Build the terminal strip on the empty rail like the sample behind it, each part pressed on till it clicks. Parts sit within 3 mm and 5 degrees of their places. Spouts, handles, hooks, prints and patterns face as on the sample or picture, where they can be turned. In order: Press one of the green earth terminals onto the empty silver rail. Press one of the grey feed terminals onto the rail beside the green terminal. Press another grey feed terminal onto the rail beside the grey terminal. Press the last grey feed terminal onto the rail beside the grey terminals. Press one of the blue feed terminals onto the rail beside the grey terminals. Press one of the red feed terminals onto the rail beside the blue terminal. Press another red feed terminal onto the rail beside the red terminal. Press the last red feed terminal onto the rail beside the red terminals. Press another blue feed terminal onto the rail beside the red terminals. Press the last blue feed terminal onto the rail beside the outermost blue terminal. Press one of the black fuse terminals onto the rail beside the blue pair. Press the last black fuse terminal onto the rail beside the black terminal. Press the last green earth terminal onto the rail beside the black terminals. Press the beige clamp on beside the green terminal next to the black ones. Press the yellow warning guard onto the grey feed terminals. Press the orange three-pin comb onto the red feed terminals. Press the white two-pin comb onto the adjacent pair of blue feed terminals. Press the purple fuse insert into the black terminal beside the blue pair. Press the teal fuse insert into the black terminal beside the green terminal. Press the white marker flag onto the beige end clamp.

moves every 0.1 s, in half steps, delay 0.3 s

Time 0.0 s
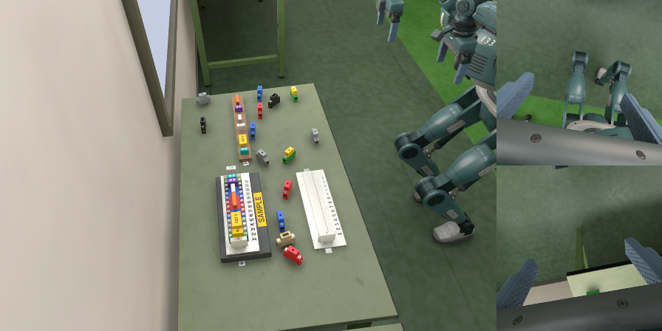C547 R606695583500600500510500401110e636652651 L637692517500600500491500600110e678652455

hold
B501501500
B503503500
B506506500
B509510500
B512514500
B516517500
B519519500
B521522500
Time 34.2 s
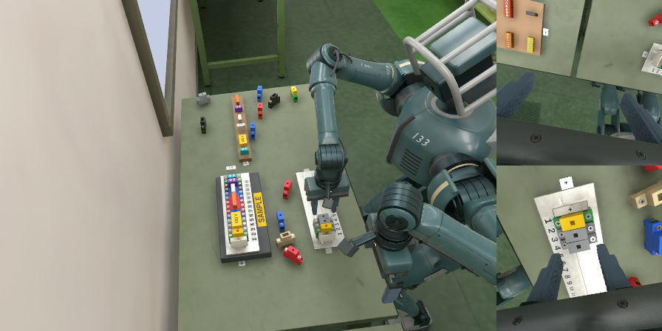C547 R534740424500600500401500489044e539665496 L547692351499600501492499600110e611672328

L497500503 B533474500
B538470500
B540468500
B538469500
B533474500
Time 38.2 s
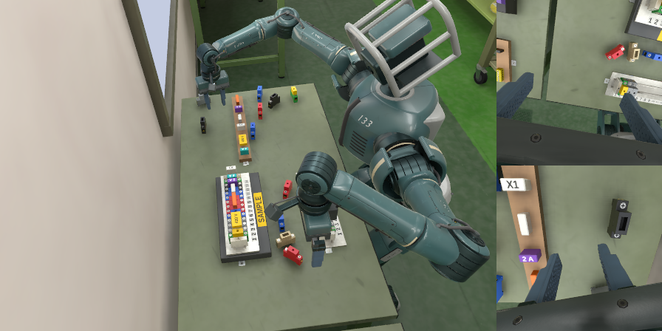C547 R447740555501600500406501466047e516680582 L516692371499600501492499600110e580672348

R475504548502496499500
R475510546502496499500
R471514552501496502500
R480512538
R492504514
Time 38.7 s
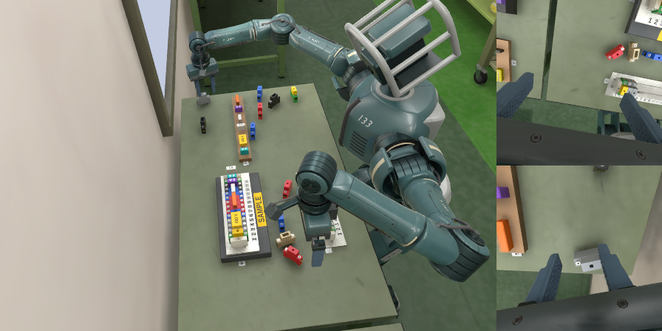C547 R438741574501600500408501461047e512684578 L516692371499600501492499600110e580672348

hold
hold
R495510498
R490518497
R492532495
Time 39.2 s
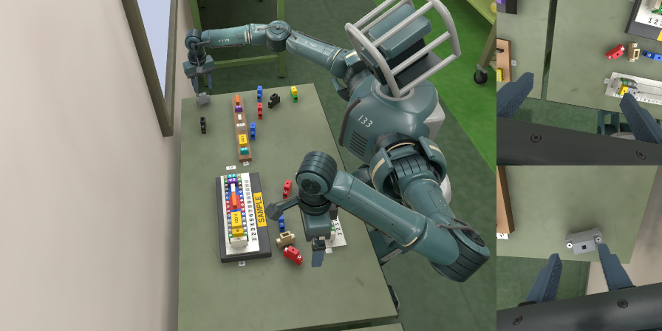C547 R434743580500600500408500460047e510687575 L516692371499600501492499600110e580672348

R495538498
R497526499
hold
R500500500
hold
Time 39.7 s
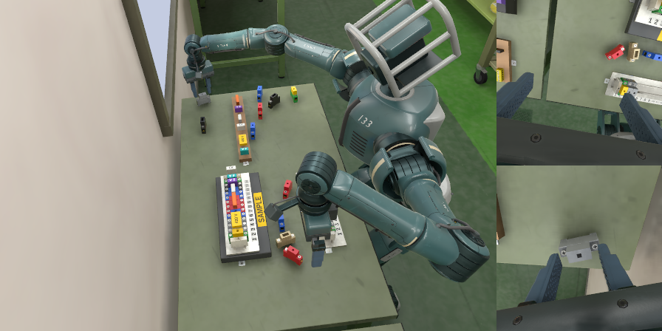C547 R433750579500600500408500460047e508691573 L516692371499600501492499600110e580672348

R501500502499502498472
hold
R499500498500500500500
hold
hold
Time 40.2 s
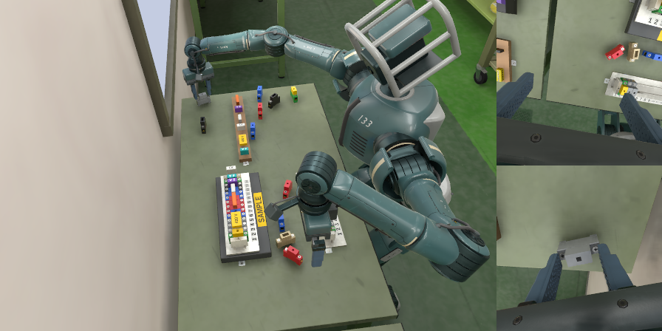C547 R433750579500600500408500461036e507691573 L516692371499600501492499600110e580672348

hold
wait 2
R500488500
R500474500
R500454500
R500446500
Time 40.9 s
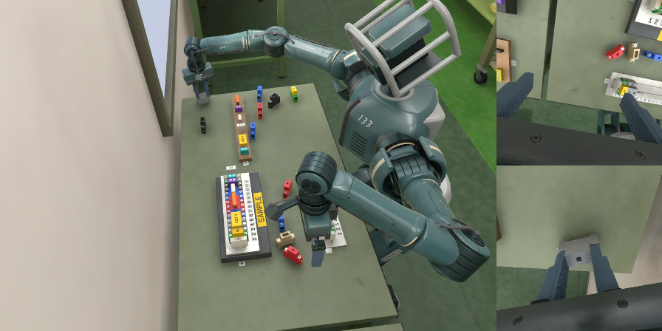C547 R433750579500600500408500461029e508690573 L516692371499600501492499600110e580672348

R499462498
hold
R500500500
hold
B500501500
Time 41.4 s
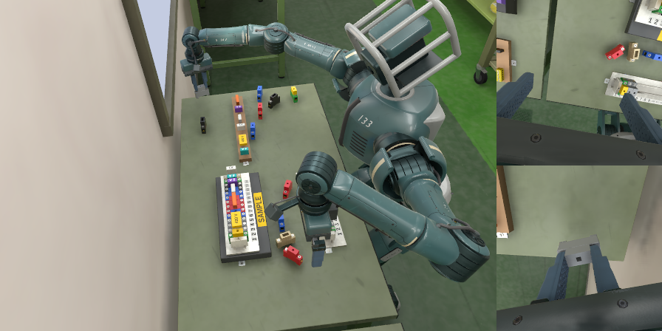C547 R433740579500600500408500461029e507687572 L516692371499600501492499600110e580672348

B499505500
B498511500
B497519500
B496526500
B495530500
B495532500
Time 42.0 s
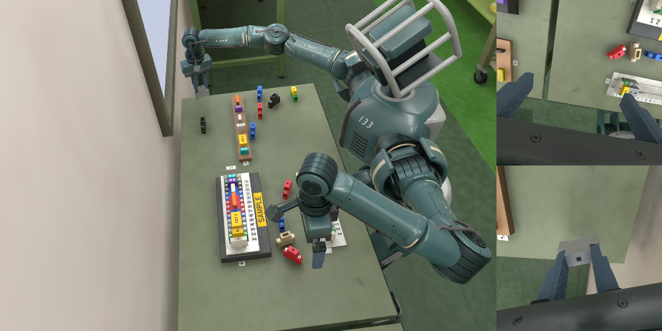C547 R434740576500600500408500461029e508687567 L517692368499600500492499600110e581672344

B495532500
B496529500
B496524500
B497517500
B498509500
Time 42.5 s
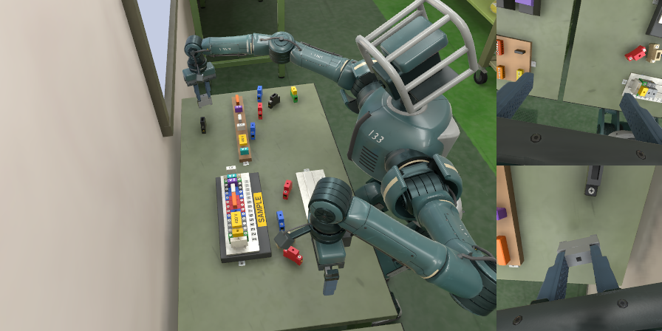C547 R437740560500600500408500461029e512687551 L521692352499600501492499600110e585672328

hold
hold
hold
hold
hold
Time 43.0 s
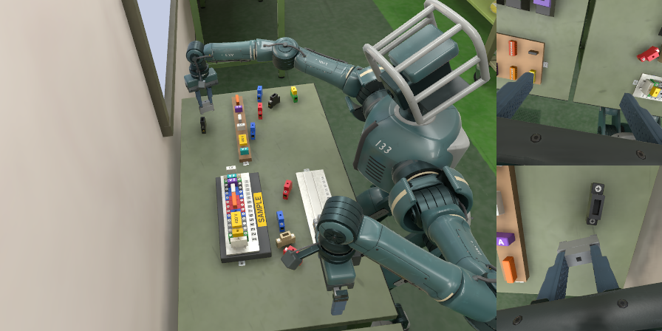C547 R439740554500600500408500461029e514687547 L522692346499600501492499600110e586672323

R504482494
R511466485
R529462463500502500500
R546472440500504500500
R557484425500506500500
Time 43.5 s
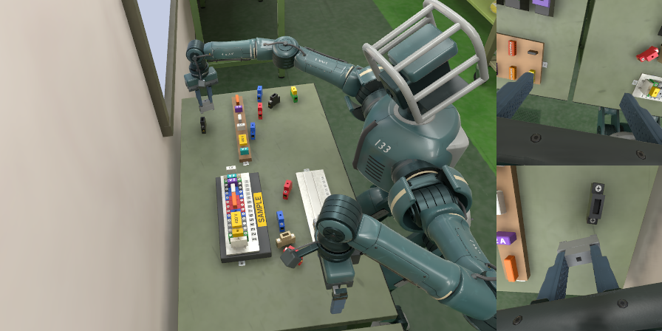C547 R440737553500600500408500461029e515685548 L522692346499600501492499600110e586672323

R564492416500506500500
R567496412497506499500
R567498412497506499500e525482520
R565500413499508498500e519482510
R567500412500506500500e512482504
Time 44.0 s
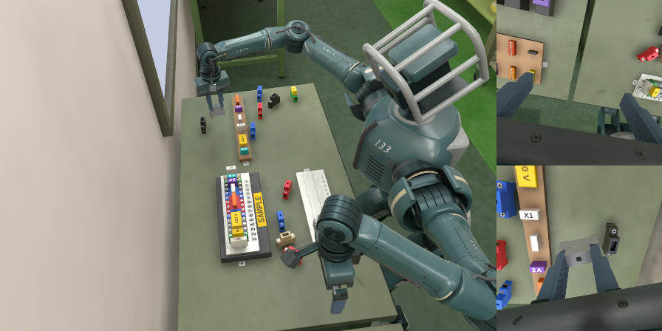C547 R455733534500600500406500465029e526678559 L522692346500600501492499600110e586672323

R565500413500506500500
R567500412497506499500
R566500410497506499500
R565500411499506498500
R565498413500506500500e489474472
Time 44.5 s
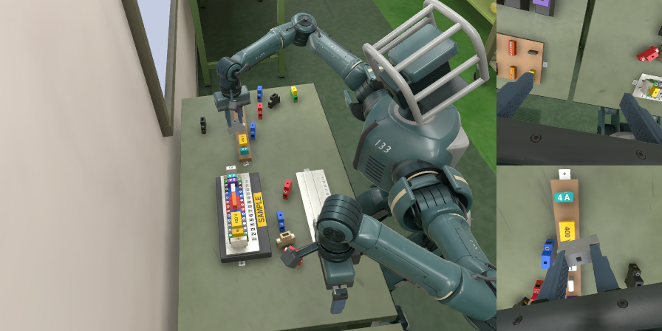C547 R473733511500600500404500471029e529673560 L522692346499600501492499600110e586672323

R566500415500506500500
R567500412498506501500
R565500413497506499500
R565498413499506498500e479470446
R565500413500506500500e480468437
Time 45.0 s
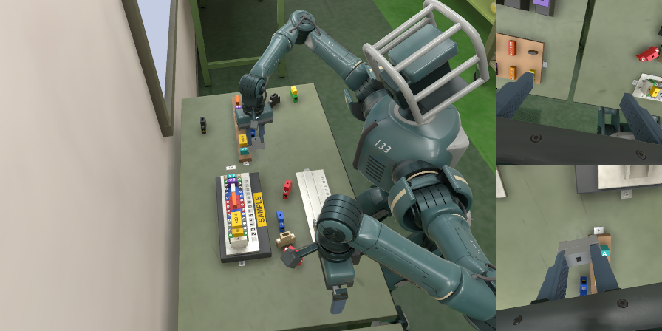C547 R490733487500600500403500476029e525668553 L522692346499600501492499600110e586672323

R566500410500506500500e481470432
R567500412497506499500e483474427
R567500412497506499500
R565502413500506500500
R565504413500506500500
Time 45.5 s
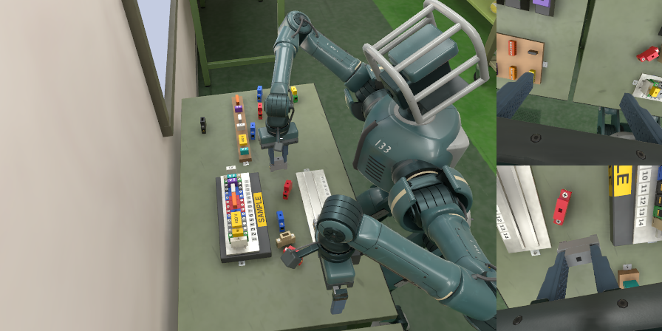C547 R508733464500600500402500481029e520660536 L522692346500600501492499600110e586672323

R565508413498506501500
R564516416497506499500e502486405
R562522421497506499500
R542520443
R526518467
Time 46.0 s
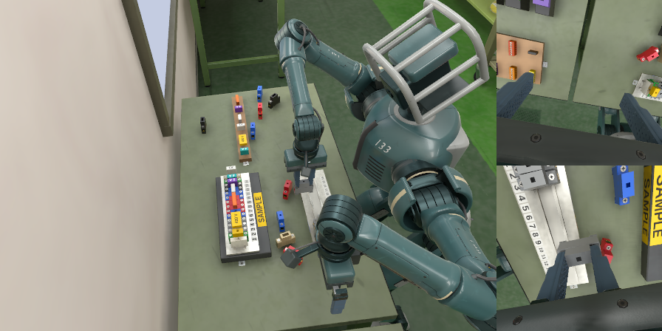C547 R525735441500600500401500487029e518655511 L522692346499600501492499600110e586672323

R517532476500502500500
R516544479
R510532486
R504512494
R500502500
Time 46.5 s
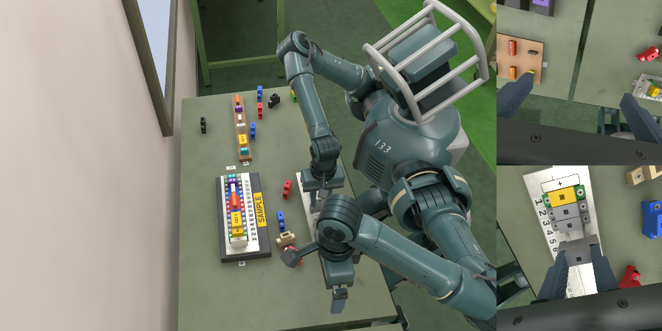C547 R533743431500600500401500490029e518656497 L522692346499600501492499600110e586672323

hold
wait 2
R500504494
R502510489
R501512491
R500514496
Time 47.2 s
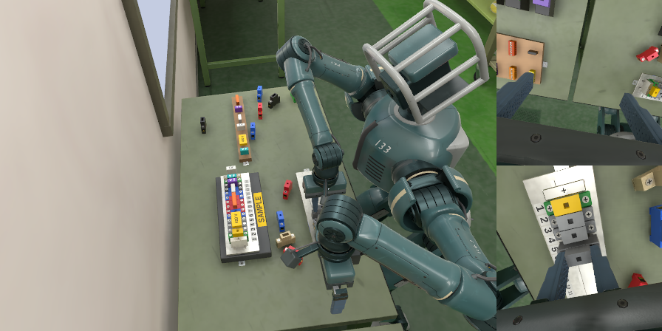C547 R534745430500600500401500490029e518657495 L522692346499600501492499600110e586672323

R500518500
R500522500
R501528502
R501534502
R501534502
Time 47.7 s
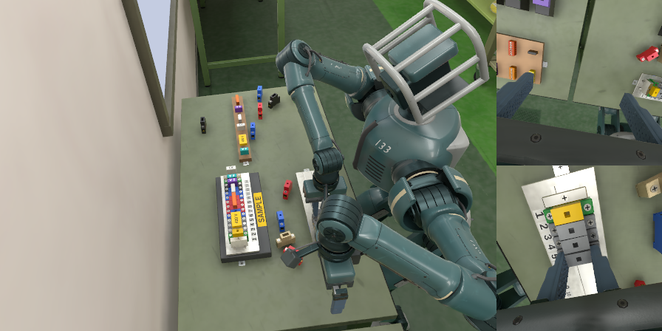C547 R534748428500600500401500490029e517659493 L522692346499600501492499600110e586672323

hold
R501522502
R501512504
R501504504
R501498502
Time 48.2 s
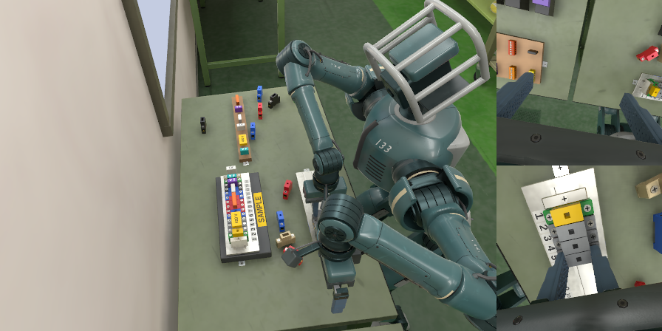C547 R534748428500600499401500490029e517659493 L523692346499600501492499600110e586672323

R501496502
hold
hold
R500500500500500500500
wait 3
R500500500500500500515
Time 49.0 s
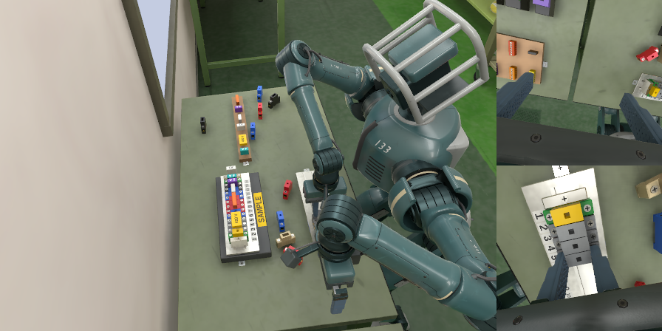C547 R534748428500600499401500490029e517659493 L522692346499600501492499600110e586672323

R501500502
R500498504502500499500
hold
hold
hold
R497484499500496500503
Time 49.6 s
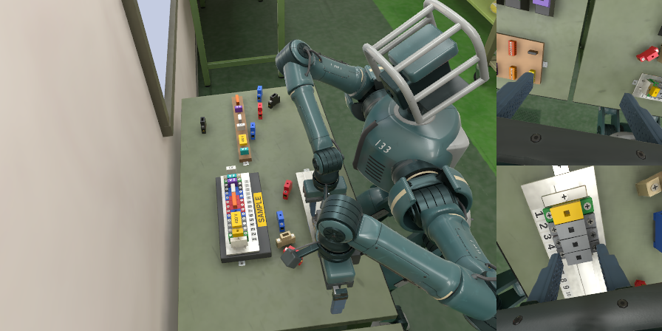C547 R534748429500600500401500490044e517659494 L522692346499600501492499600110e586672323

R493470498500490500500
R487468499500480500500
R481478501500472500500
R477486500500466500500
R474490499500464500500
R472494500500462500500
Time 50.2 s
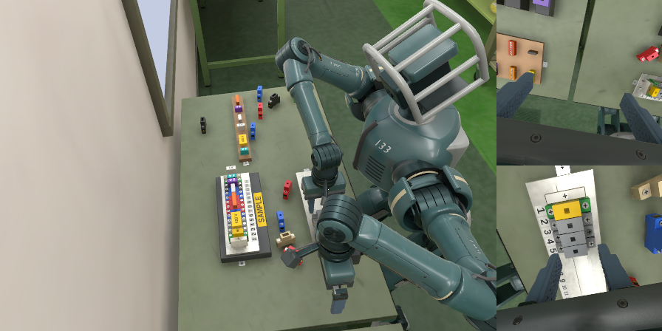C547 R532742428500600500402500479047e516659497 L522692346499600501492499600110e586672323

R472496500500462500500
R473496497500462500500
R474498499500462500500
R474500499501462502500
R474500499501462502500
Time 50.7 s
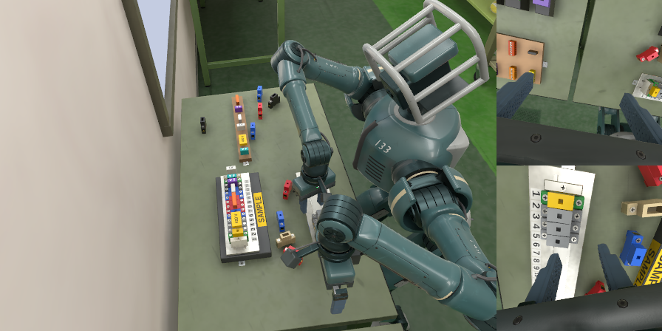C547 R525740428500600500415500448047e513663500 L522692346499600501492499600110e586672323

R474500499500462500500
R474500499500464500500
R472502500500464500500
R474502499502462499500
R474502499500462500500
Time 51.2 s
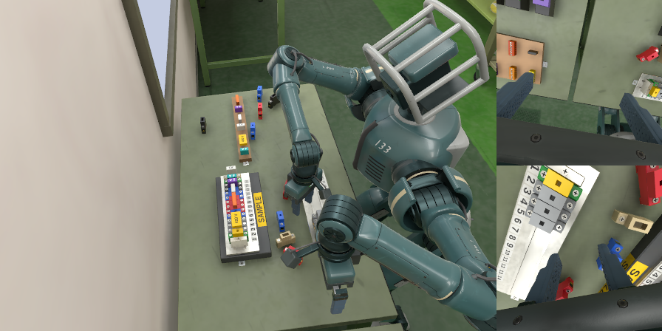C547 R518740428500600500438500422047e510668501 L522692346499600501492499600110e586672323

R474500499500462500500e496508501
R472502500500462500500
R474502499500462500500
R474504499500464500500
R477504500501464502500
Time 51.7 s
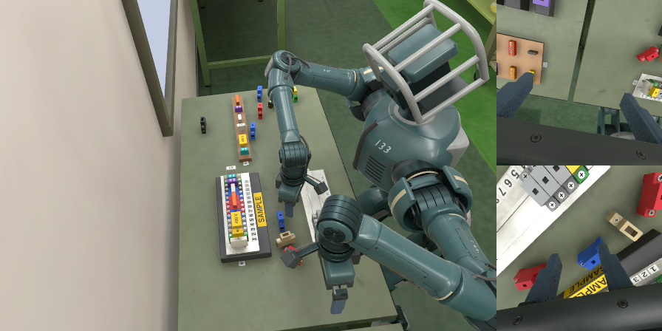C547 R511740428500600500468500405047e509672502 L522692346499600501492499600110e586672323

R480504499501472502500
R487504499500480500500
R487510499500480500500
R483514500500478500500
R487512501500484500500
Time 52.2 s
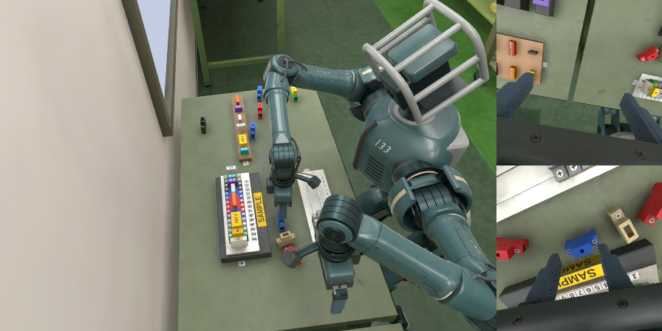C547 R504741428500600500499500400047e507675502 L522692346499600501492499600110e586672323

hold
hold
hold
R504508499500498500500
R506518498500494500500
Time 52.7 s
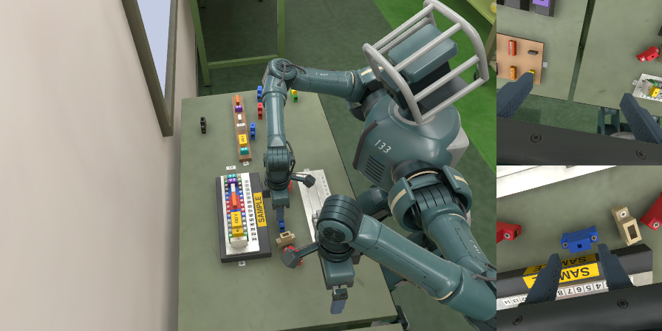C547 R502743428500600500511500401047e507678502 L522692346499600501492499600110e586672323

R506530498
R502534499
R500524500
R500510500
hold
hold
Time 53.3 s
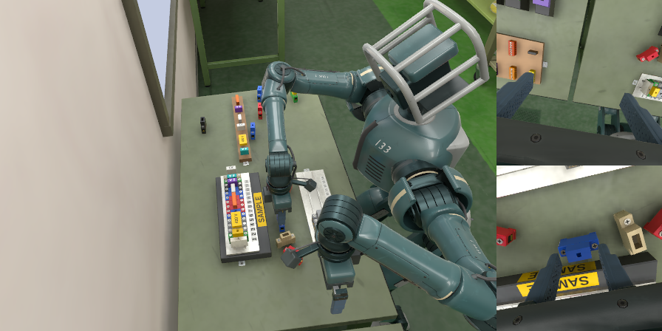C547 R503750427500600500513500401047e506681501 L522692346499600501492499600110e586672323

R500498500500500500472
hold
hold
R500500500
hold
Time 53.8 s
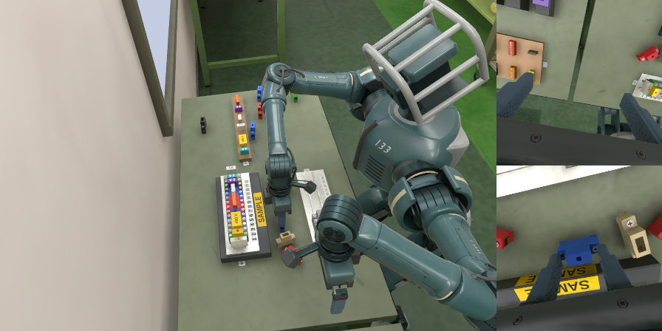C547 R503750427500600500513500401032e506681501 L522692346499600501492499600110e586672323

hold
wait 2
R501482502500502500500
R503462503500506500500
R509450512500516500500
R513454518500526500500
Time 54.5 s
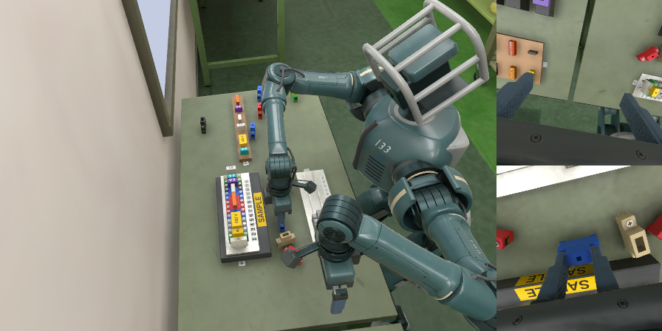C547 R503749427500600500513500401029e506680501 L522692346499600501492499600110e586672323

R517462521500532500500e510466522
R519472523500536500500e511468524
R521482522500536500500
R520486520500536500500
R522490517502536499500
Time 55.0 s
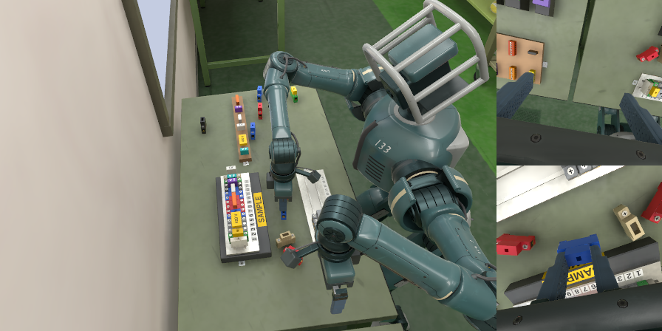C547 R507738432500600500489500401029e508672506 L522692346499600501492499600110e586672323

R523494515501538497500
R522496513499538498500
R521496511500536500500
R523496510500536500500
R524498508500536500500e512478504
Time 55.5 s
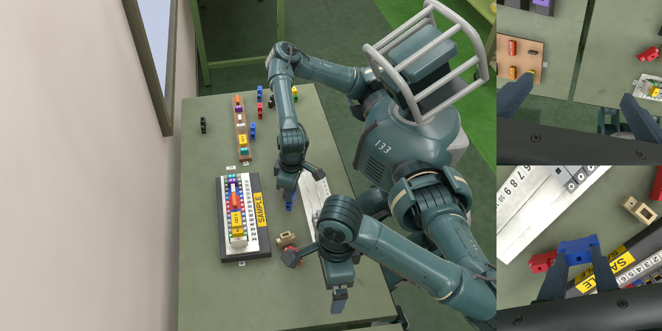C547 R512736436501600500456500410029e510668510 L522692346499600501492499600110e586672323

R526500505500536500500
R525500503500536500500
R526500501500538500500
R525502499500538500500
R526504496500536500500
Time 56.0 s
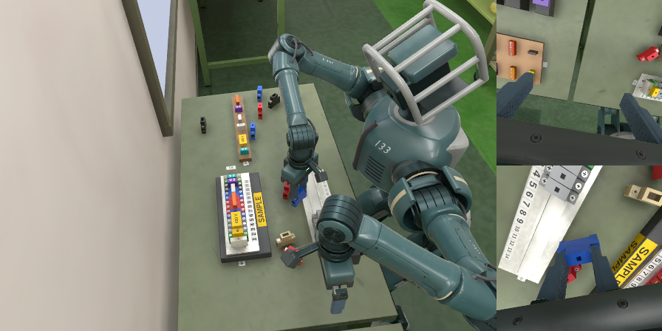C547 R519735438500600500429500429029e513663511 L522692346499600501492499600110e586672323

R526504494500536500500
R526506494500536500500
R527508492499536498500
R528512489499536498500
R527514487498536501500e512482476
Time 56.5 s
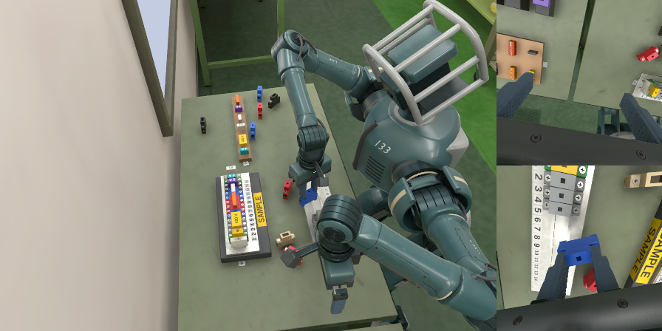C547 R526736437500600500410500457029e515659508 L522692346499600501492499600110e586672323

R520512490498526501500e511484479
R512512493500516500500
R510524494500514500500
R512534493500514500500
R507526497500510500500
